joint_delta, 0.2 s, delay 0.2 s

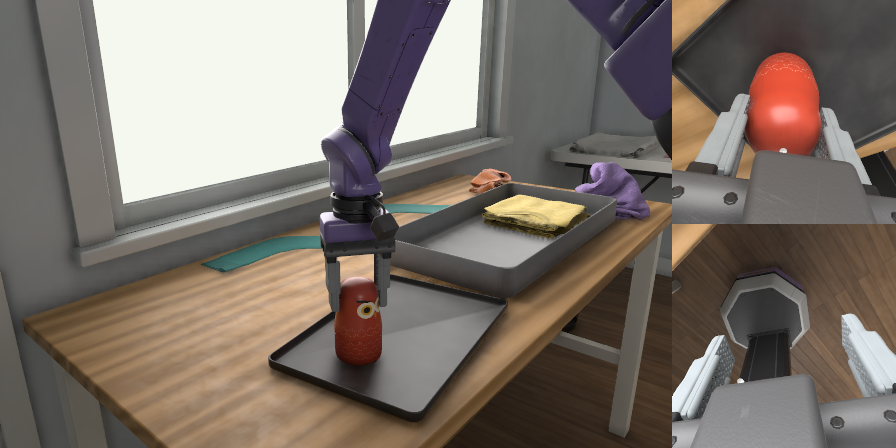R joints 152 45 45 125 -27 -88 83, 389 -172 290, 0 0 -100, 0 -100 0, 94. L joints 138 12 -13 107 8 -35 -18, 467 371 94, 1 0 -100, -18 -98 0, 57. Torso joints 731. Base. Camera -165 623 418, 90 -32 -30, -34 -94 -2

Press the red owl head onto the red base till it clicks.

R499498501499500501500500 L519487491503524478494490 B500500500
